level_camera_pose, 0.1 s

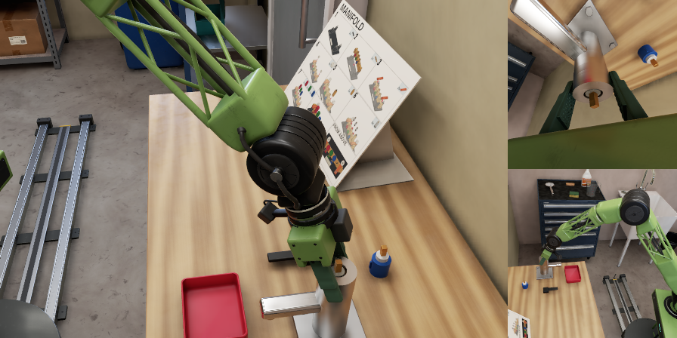R 129 612 493, 35 93 -11, 30 0 96, 55. Camera 1616, 0 63 78, 100 0 0
R532653373535593489530500596055

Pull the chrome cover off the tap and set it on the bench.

R532649373535593489530500596046
